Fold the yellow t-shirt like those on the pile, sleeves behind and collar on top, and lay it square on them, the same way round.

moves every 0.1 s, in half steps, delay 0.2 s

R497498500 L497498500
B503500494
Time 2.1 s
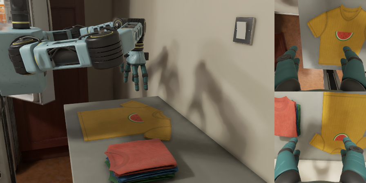C518 R500565493500600500464500593112t519434631i519566631m481566631r481434631e477521421 L482566577500600500536500407112t519566631i519434631m481434631r481566631e414529608

B510500479
B517499461
B521499452
L504502496 B521499454
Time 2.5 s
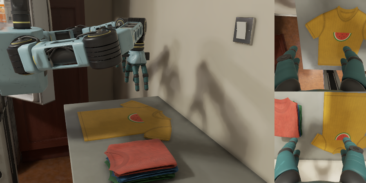C518 R501564490500600500468500595112t519434631i519566631m481566631r481434631e477521419 L487566574500600500532500405112t519566631i519434631m481434631r481566631e418529608

R497500497 B515500467
hold
hold
hold
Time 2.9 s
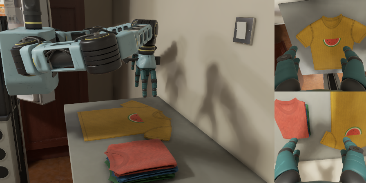C518 R509565477499600500479500598112t519434631i519566631m481566631r481434631e475521409 L505567562499600500521500402112t519566631i519434631m481434631r481566631e441529604

hold
hold
hold
hold
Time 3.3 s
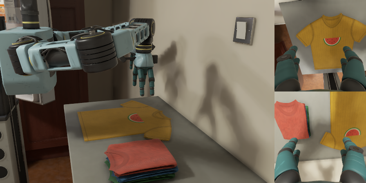C518 R507565477500600500479500598112t519434631i519566631m481566631r481434631e474521409 L503566562500600500521500402112t519566631i519434631m481434631r481566631e441529604

hold
hold
hold
hold
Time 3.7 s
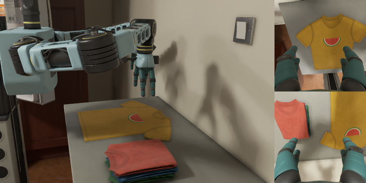C518 R507565477500600500479500598112t519434631i519566631m481566631r481434631e474521409 L503566562500600500521500402112t519566631i519434631m481434631r481566631e441529604

R480504517500492500500t500501500i500499500m500499500r500501500 L502506504500492500500t500499501i500502501m500502501r500498501
R459508533500484500500t500505502i500492503m500492503r500508503 L505510507500484500500t500494502i500509503m500509503r500491503
R442512547500478500500t500503500i500497500m500497500r500503500 L506516511500476500500t500497500i500503500m500503500r500497500
R435514555500474500500t500507502i500489503m500489503r500511503 L509518514500472500500t500493502i500510503m500510503r500490503
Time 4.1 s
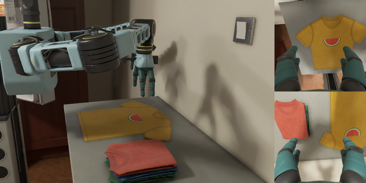C518 R506565478500600500477500597112t519435631i519565631m481565631r481435631e475521409 L503567562500600500524500403112t519566631i519435631m481435631r481565631e441529604

R430516561500472500500t500501499i500500499m500500499r500501499 L511520515500468500500t500499498i500500498m500500498r500500498
R427518564500470500500t500505501i500492502m500492502r500508502 L511522515501466499500t500495501i500508502m500508502r500492502
R422522567501466501500t500501499i500501498m500501498r500499498 L511524515501462499500t500500498i500499498m500499498r500501498
R420524568501464501500t500504501i500493501m500493501r500506501 L512526516501462499500t500496501i500506501m500505501r500494501
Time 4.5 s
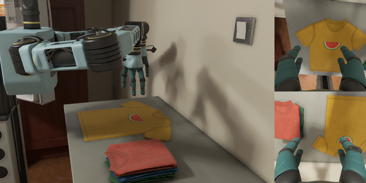C518 R496568488500600500462501593102t519440632i519558633m481558633r481442633e477521413 L505570565499600500539500408102t519560632i519441633m481441633r481559633e441530604

R419526570501464501500t500501499i500502498m500502498r500498498 L512528516500460500500t500489502i500517502m500517502r500483502
R419526570500462500500t500502499i500500498m500500498r500500498 L512530516500458500500t500497499i500501498m500501498r500499498
R418528571501460501500i500501498m500501498r500500498 L512530516500456500500i500498498m500498498r500502498
R416528570501460501500t500503499i500498499m500498499r500502499 L514530518501456499500t500502498i500495497m500495497r500505497
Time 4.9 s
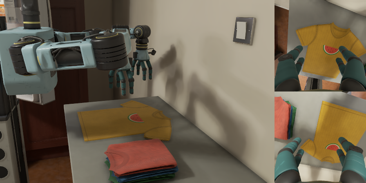C518 R483572500500600500444500583096t519443632i519555633m481555633r481444633e480522422 L507575567499600500559500419086t519553633i519450634m481450634r481550634e441532603

R416532570501458501500t500504500i500496500m500496500r500504500 L512532516501454499500i500499499m500499499r500501499
R420532568501458501500t500505501i500492501m500492501r500508501 L512534516501454499500t500491501i500513501m500513501r500487501
R422534567500456500500t500513501i500479501m500479501r500521501 L514534515499452499500t500495500i500504500m500504500r500496500
R424536567501456501500t500504500i500496500m500496500r500504500 L514536515499452499500t500496500i500505500m500505500r500495500
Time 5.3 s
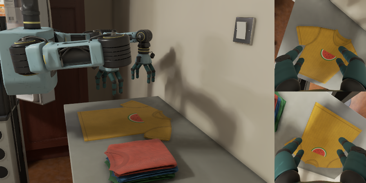C518 R467578513500600499424500565090t519447631i519553631m481553631r481447631e483524439 L510581571500600500580501440088t519553631i519449632m481449632r481551632e441535603

R427538564501456501500t500502499i500498499m500498499r500502499 L512536513500452500500t500489500i500516499m500516499r500484499
R430538561503454500500t500501499i500498499m500498499r500503499 L512536513501450499500t500496500i500502499m500502499r500498499
R434538556503454500500t500511499i500483498m500483498r500518498 L512536511501450499500t500500499i500499499m500499499r500501499
R436538553503454500500t500504500i500496500m500496500r500503500 L512538511501450499500t500494499i500507499m500506499r500493499
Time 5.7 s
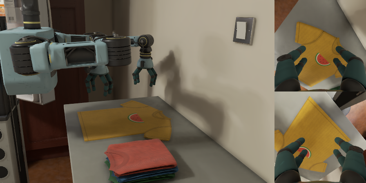C518 R455584525500600499410500543076t519453631i519545632m481545632r481455631e483527454 L513587574500600500594500466065t519542632i519461632m481461632r481539632e442537602

R442538550501456501500t500503500i500497500m500497500r500503500 L512538511500452500500t500498500i500500499m500500499r500500499
R445540547500456500500t500501500i500503500m500503500r500496500 L511536512500452500500t500495500i500503500m500504500r500496500
R450540544500456500500 L510536509500452500500t500495500i500507500m500508500r500493500
R453540541503456500500t500504500i500499500m500499500r500501500 L509536508501452499500t500499500i500501500m500501500r500499500
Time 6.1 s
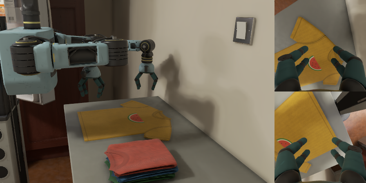C518 R446591534500600499402500518063t519459631i519538631m481538631r481462631e480530466 L515594576500600500600500494063t519541631i519461631m481460631r481539631e443540601

R458538538503462500500t500504500i500492499m500492499r500509499 L507536507501458499500t500495499i500509499m500508499r500492499
R462538533503468500500i500497500m500497500r500503500 L507536507501464499500t500499500i500501500m500501500r500499500
R468538530500474500500t500507499i500490499m500490499r500510499 L507536507500472500500i500499500m500499500r500501500
R469540529501478501500t500503500i500500501m500500501r500499500 L509534505500476500500t500499500i500498500m500498500r500502500
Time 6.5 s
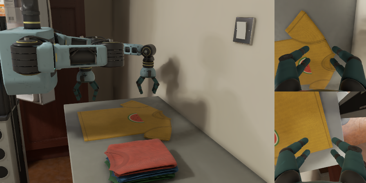C518 R439597540500600499400500497056t519463631i519535631m481535631r481465631e476533473 L517600577500600500599500517055t519537631i519466631m481465631r481534631e443542600

R472540526501482501500i500501500m500501500 L507534504500480500500t500499500m500499500
R474538523503484500500t500500501i500502500m500502500r500498500 L504532504501480499500i500501500m500501500r500499500
R477538520501484499500 L504530504501482499500t500496500i500507500m500507500r500493500
R480536517501484499500t500501500i500499500m500499500r500501500 L503530503501482499500t500499500i500501500m500501500r500499500
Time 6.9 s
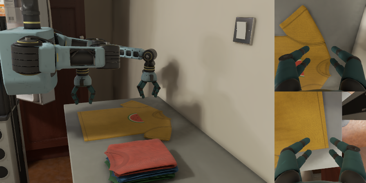C518 R434604546499600499401499484051t519466631i519533631m481533631r481467631e472536480 L518606579499600500595501531055t519536631i519465631m481464631r481535631e444544597

R482536514500486500500t500504499i500493499m500493499r500507499 L503530503500484500500t500495499i500507499m500507499r500493499
R485532511501486501500t500501499i500499500m500499500r500501500 L501528501500484500500t500499500i500499500m500499500r500501500
R488530511503488500500t500505499i500492499m500492499r500507499 L501524501500486500500
R491526508501488499500t500500501i500501500m500501500r500499500 L503520500501488499500t500501501
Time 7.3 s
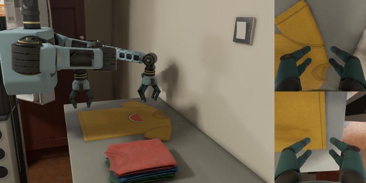C518 R431611549500600499403500475046t519469631i519531631m481531631r481469631e469539484 L519611579500600500591500541047t519532630i519469631m481469631r481531631e445547596

R493518505t500500501r500499501 L501514499501492499500
Rr500497501
L499500499500498500500
hold
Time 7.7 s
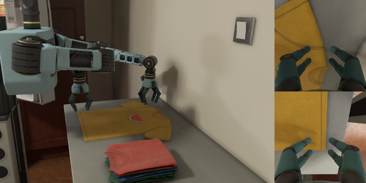C518 R430615550500600500405500469045t519469631i519530631m481530631r481470631e467542486 L520615580500600500588500547049t519533631i519468631m481467631r481533631e445548594

hold
hold
hold
L497498497
R498498496 L496496496
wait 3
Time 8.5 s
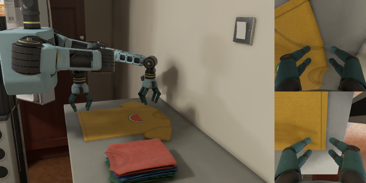C518 R430615550500600500405500469045t519469631i519531631m481531631r481469631e467542486 L520615580500600500588500547049t519533631i519467631m481467631r481533631e445548595

R499506499 L497504497
R499512499 L497510497
R499518499 L496516496
R501520499e498520496 L496520496
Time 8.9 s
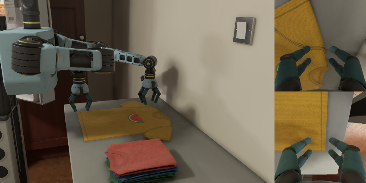C518 R430615550500600500405500469045t519469631i519531631m481531631r481469631e467542486 L520615580500600500588500547049t519533631i519467631m481467631r481533631e445548595

R501522499e498528493 L494522497
R501524499e497530495 L494522497
R501522499 L494522497
R500518497 L496518496
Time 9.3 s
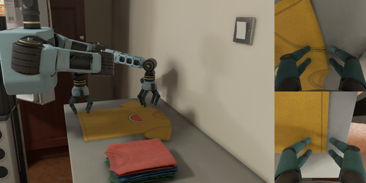C518 R430619550500600500405500469045t519469631i519531631m481531631r481469631e466544486 L519619579500600500588500547049t519533631i519467631m481467631r481533631e445550594

R499512499 L497510497
hold
L499504499
hold
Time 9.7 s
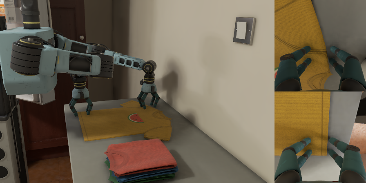C518 R430621550501600500405501469046t519469631i519531631m481531631r481469631e466547486 L519621579500600500588500547049t519533631i519468631m481468631r481533631e445551594

Li500498501
R500506497500500503500
Lm500498501
hold
R501504499t500503499i500496500m500496500r500505499 Lt500497500i500503500m500503500r500496500
R503504500t500509498i500488498m500488498r500513497 L496502496t500493499i500510499m500510499r500490499
R503502500t500516496i500477494m500477494r500524494 L494502495t500497500i500505500m500505500r500496500
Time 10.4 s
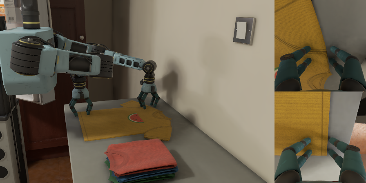C518 R430621550501600500405501469045t519469631i519531631m481531631r481469631e466547486 L519621579499600500588501547049t519533631i519468631m481468631r481533631e445551593

R503502500t500523493i500467487m500467487r500533487 L493500496t500489497i500517496m500517496r500484496
R503500500t500520493i500472488m500472488r500528488 L494500497t500498500i500503500m500503500r500498500
R504500498t500511498i500487496m500488496r500513496 L494500497t500493499i500510498m500510498r500490498
R504498498t500504500i500497500m500494499r500507499 L494500495t500500501i500500501m500500501r500501501
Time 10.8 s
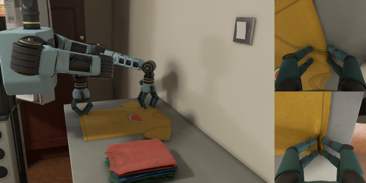C518 R431622551500600500405500469004t519487626i519506624m481507625r481492625e466547486 L518621579499600500588501547032t519525630i519477630m481476630r481523630e445551594

R504498498t500498503i500506504m500503503r500498503 L493500493t500501501i500496502m500497502r500503502
R504500501t500492504i500513506m500511505r500490505 L493500493t500499501i500501501m500501501r500500501
R504500501t500490504i500516506m500514505r500486505 Lt500493499i500509498m500509498r500490498
R504500501i500512505m500510504r500489504 L493502496t500485495i500521492m500521492r500478492
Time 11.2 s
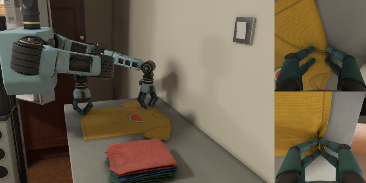C518 R432621551500600500405500469005t519487628i519508627m481510627r481491628e466547485 L517621578500600500588500547029t519524631i519478630m481478630r481522631e444551595

R506502500t500493503i500506502r500492502 L493502496t500480492i500529487m500529487r500470486
R506504500t500501500i500496499m500496499r500503499 L493500496t500482492i500526487m500526487r500475487
R506504500t500507498i500488496m500488496r500512496 L494498495t500492498i500512496m500514495r500486495
R506504500t500513495i500478491m500478491r500522491 L494498495t500493498i500510496m500513495r500487495
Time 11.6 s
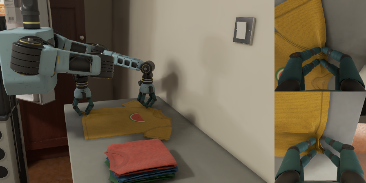C518 R432621551500600500405500469021t519482631i519519631m481519631r481481631e466547486 L516622578500600500588500547000t519511627i519495625m481491626r481507626e443551596

R504502498t500519491i500471484m500471484r500530484 L493498496t500493498i500509496m500512495r500488495
R504502498t500517492i500475485m500474485r500526485 L491498495t500488496i500515493m500519491r500482491
R503500500t500514494i500480489m500477487r500522488 L491498495t500489496m500518491r500483491
R504500501t500515493i500479488m500476486r500524486 L491500495t500485493i500520489m500523487r500477487
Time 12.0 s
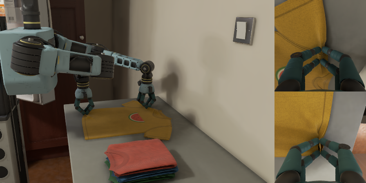C518 R434621552500600500405500469000t519491627i519506626m481508627r481493627e466547485 L516621578500600500588500547000t519511628i519495626m481492628r481507628e443551597

R504500501i500478487m500475485 L493500496t500484492i500522487m500525485r500475485
R506500500t500515493r500525485 L494500495t500483492i500523486
L494500495t500483491m500526484r500474484
R503500500i500477486 L494500495
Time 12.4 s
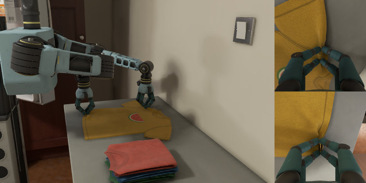C518 R434621552500600500405500469000t519491628i519506627m481508628r481493628e466547485 L514621577500600500588500547000t519510629i519495627m481492628r481508628e442552598

Rt500516492m500474484 Li500523485
hold
hold
Rr500525484
hold
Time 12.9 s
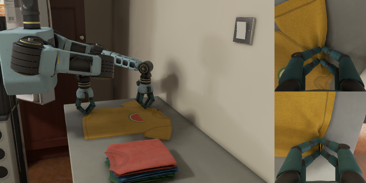C518 R435621552500600500405500469000t519491628i519506627m481509628r481493628e466547485 L514621577500600500588500547000t519510629i519495627m481492628r481508628e442552598

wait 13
R500492497 L497490497
R498482496 L496482499
R498474496 L497472500
R496468496500498500500 L496468502t500482491
R497464497 L496462502
R497460497 L495460503500502500500
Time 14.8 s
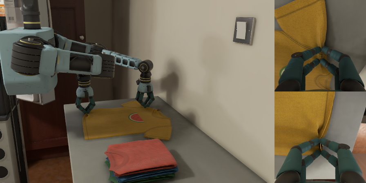C518 R435619552500600500405500469000t519491628i519506627m481509628r481494628e467546485 L514619577500600500588500547000t519510629i519495627m481492628r481507628e441551599

R496458496500498500500m500473484 L495456503
R496456496 L493454505
R496452496 L493450505
R496450496500498500500 L492448506
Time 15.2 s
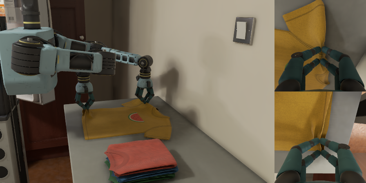C518 R435613552500600500405500468000t519491628i519506627m481509628r481494628e468543485 L513613577500600500589500546000t519510629i519495627m481492628r481507628e441548601

R494448497501498501500 L492446506501502499500
R494448497503498503500 L491444508503502494500
R497448497504498504500 L489442509504502493500
R497446497506498505500 L489442509504502493500
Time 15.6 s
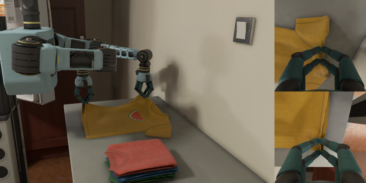C518 R434605552500600500406500467000t519491628i519506627m481508629r481493628e469540484 L512605579500600500589500546000t519510629i519495627m481492628r481507628e439545603

R494446497506498505500 L489442512503502494500
R496446499506498505500 L488442513503502494500
R494448500506498505500 L488442513503502494500
R494450500506498505500 L489442515504502493500
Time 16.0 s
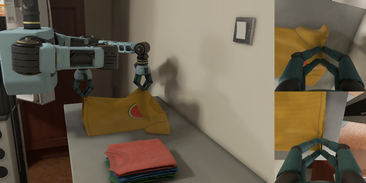C518 R434596552497600503406498466000t519491628i519506627m481508629r481493628e471537482 L511595581505600502589495545000t519510629i519495627m481492628r481507628e437541607

R494452500504498504500 L488446513
R496452499504498504500 L489448515503502494500
R496454499504498504500 L488450513503502494500
R496458499504498504500 L488452513
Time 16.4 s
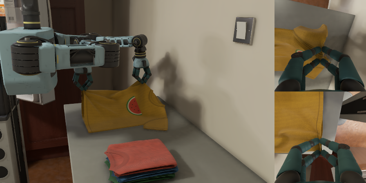C518 R433586552494600507407497465000t519491628i519506627m481508629r481493628e472533481 L509585584509600503590490544000t519510629i519495627m481492628r481507628e433537611

R496462502504498504500 L489456512501500496500
R497468500 L491462510503500497500
R499478499 L493474507
R497488497501500501500
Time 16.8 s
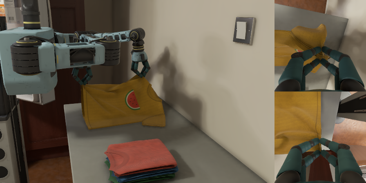C518 R432579553491599509407495463000t519491628i519506627m481508629r481493628e473531480 L507577586512599504589487543000t519510629i519495627m481492628r481508628e431535613

hold
hold
hold
hold
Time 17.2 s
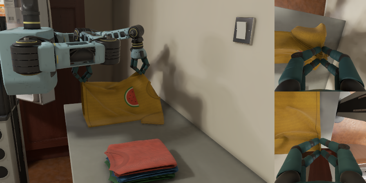C518 R432577553491599510407495463000t519491628i519506627m481508629r481493628e473531480 L507575587512599505589487543000t519510629i519495627m481492628r481508628e430534613

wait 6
R497486500503500500500 L495484506501500496500
R495474503504498501500 L492470515503498494500
R490460505506496503500 L489456525504498493500
R489454506507494504500 L487450529507498493500
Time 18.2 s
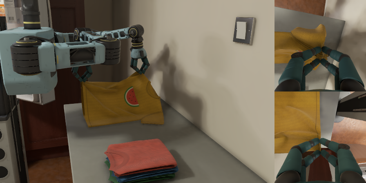C518 R432576553490599511407495463000t519491628i519506627m481508629r481493628e473531480 L507574588513599505589486543000t519510629i519495627m481492628r481508628e430534613

R491446508507494504500 L486444531508496491500
R491442508509492505500 L485440532508496491500
R489440506509492505500 L485436532507496490500
R489438506510492507500 L483432534508496488500
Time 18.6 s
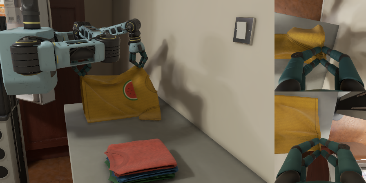C518 R430567555487598515409494459000t519491628i519506627m481508629r481493628e472527480 L505564594519598510587479544000t519510629i519495627m481492628r481508628e426531616

R490436505510492507500 L483430531508496488500
R490434505510492507500i500476485 L483428531509494490500e478474510
R492434503510492507500 L483428528511496491500
R492434503510494507500m500473483e497468497 L483428528512496489500r500473483
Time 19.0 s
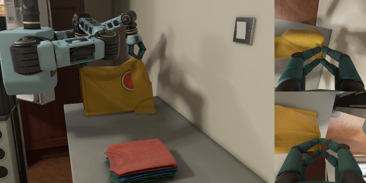C518 R429558556484597519411494455000t519491628i519506627m481508629r481493628e472525480 L503554599524596513585472545000t519510629i519495627m481492628r481508628e423528618

R492434503510494507500e498466493 L483428525514496491500
R492436503510494507500 L483428525512496492500
R492438503510494507500 L483432522512496492500
R493442502510496507500e498474493 L484436518512496492500
